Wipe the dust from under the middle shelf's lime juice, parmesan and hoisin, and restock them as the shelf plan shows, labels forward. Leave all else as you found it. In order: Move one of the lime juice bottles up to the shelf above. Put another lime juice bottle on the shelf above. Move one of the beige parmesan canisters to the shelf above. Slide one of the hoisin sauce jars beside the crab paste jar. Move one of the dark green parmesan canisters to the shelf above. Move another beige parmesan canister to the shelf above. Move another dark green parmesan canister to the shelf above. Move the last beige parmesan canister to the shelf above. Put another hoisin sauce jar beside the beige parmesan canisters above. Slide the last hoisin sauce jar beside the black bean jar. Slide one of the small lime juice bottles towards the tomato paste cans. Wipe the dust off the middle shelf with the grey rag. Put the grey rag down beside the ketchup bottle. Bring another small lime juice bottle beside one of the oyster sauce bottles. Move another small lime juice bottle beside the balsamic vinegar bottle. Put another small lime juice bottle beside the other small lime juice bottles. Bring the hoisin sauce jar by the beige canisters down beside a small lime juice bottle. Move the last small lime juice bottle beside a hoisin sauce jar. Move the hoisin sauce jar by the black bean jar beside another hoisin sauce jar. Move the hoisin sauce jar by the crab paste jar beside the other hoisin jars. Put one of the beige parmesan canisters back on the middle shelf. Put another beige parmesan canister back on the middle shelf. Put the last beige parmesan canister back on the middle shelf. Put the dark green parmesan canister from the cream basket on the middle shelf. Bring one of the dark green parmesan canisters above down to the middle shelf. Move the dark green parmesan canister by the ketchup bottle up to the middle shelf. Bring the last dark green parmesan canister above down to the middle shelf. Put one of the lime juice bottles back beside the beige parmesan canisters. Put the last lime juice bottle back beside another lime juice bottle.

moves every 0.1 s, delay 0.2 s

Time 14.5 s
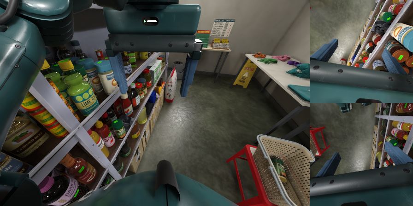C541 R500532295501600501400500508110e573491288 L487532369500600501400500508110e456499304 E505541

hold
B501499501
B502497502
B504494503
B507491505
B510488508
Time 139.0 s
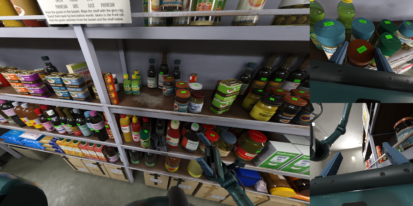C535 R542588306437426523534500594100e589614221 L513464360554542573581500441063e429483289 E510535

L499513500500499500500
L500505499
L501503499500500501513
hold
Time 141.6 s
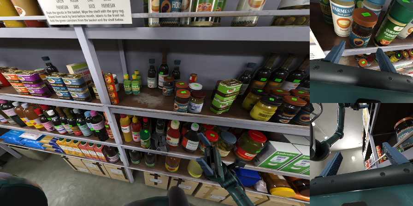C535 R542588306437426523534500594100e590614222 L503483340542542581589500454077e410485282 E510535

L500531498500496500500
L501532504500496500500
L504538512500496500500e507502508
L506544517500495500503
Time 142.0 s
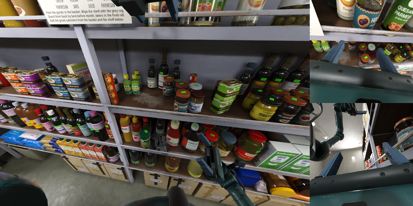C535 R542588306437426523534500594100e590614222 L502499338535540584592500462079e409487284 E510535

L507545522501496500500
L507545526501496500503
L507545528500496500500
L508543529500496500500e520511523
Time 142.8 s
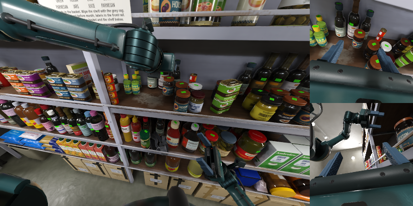C535 R542588306437426523534500594100e589614221 L508535360525540588596500473084e424496302 E510535

L510526537496497501500
L511523540495497501500
L512520542495497501500
L511517541495498501500
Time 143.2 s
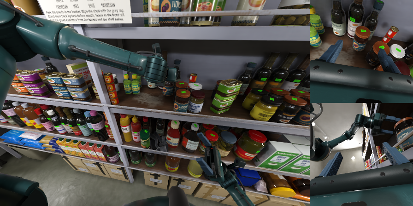C535 R542588306437426523534500594100e590614221 L513550378519545587598500479088e434504310 E510535

L510513534495499501500
L508509525496499500500
L504504513498499500500
hold
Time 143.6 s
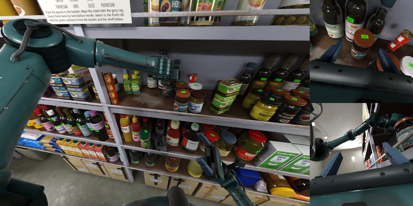C535 R542588306437426523534500594100e589614221 L517556392516551585598500481088e444511314 E510535

hold
hold
hold
hold
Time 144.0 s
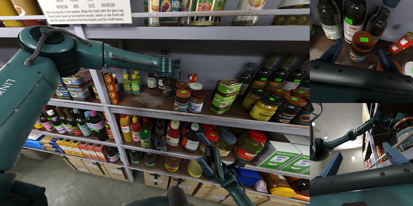C535 R542588306437426523534500594100e590614221 L518557394516552584598500482088e444511315 E510535

L502502507499500500500
L504506514498500500500
L506510518497500501500e515509503
L506511519497500501500e518511504
L506511516497500500500e516512504
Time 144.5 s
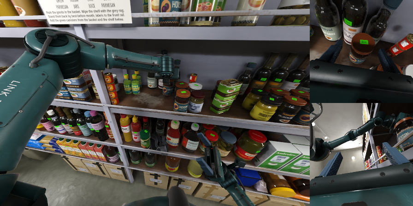C535 R542588306437426523534500594100e590614221 L519559398515554583598500482088e448514316 E510535

L504510512497499500500
L502506507
hold
hold
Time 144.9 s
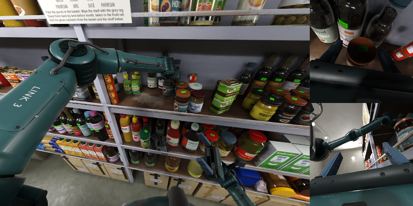C535 R542587306437426523534500594100e590614221 L521563405514558580599500483088e454518317 E510535

L500499500500500500460
L500500500500500500460
L500500500500500500460
L500500500500500500460
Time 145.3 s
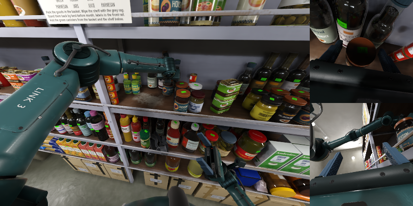C535 R542588306437426523534500594100e590614221 L521563405514558581599500483081e454518317 E510535

L500500500500500500460
L500500500500500500490
L500498500500500500490
L500489500500500500490
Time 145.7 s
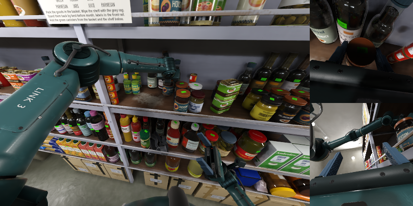C535 R542588306437426523534500594100e590614221 L521563405514558581599500483064e454518317 E510535

L500478500
L500471500
L500472499501500500500
L500483499
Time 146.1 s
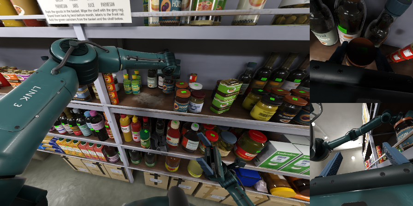C535 R542587306437426523534500594100e590614221 L521556405514558580599500483064e454516316 E510535

hold
hold
L505501498
L510503496
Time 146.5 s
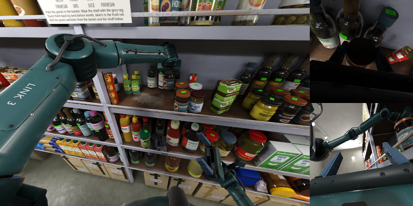C535 R542588306437426523534500594100e590614221 L521552405514558581599500483064e454515315 E510535

L517506494
L520508495
L519508496
L515507498
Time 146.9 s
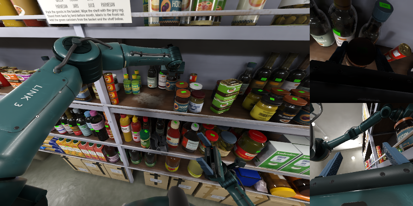C535 R542588306437426523534500594100e590614221 L528555403514558581599500483064e459517315 E510535

L508503499
L503500499
hold
hold
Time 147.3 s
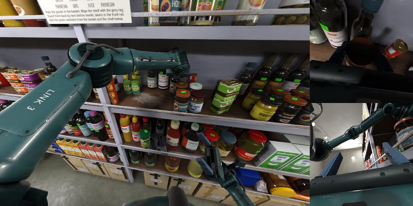C535 R542588306437426523534500594100e590614221 L532557403514557581599500483064e463519315 E510535

L507503499e508500498
L514507498
L517508498
L515508499
L509508499
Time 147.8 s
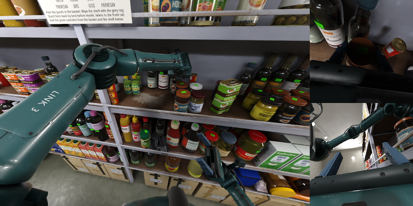C535 R542588306437426523534500594100e589614221 L536560402514558581599500483064e469521314 E510535

L504508499
L501504500
L501504500500500500510
L501503500501500500507
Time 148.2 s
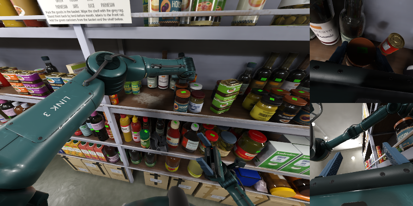C535 R542588306437426523534500594100e590614221 L539563402514558580599500483064e472524314 E510535

hold
hold
hold
hold
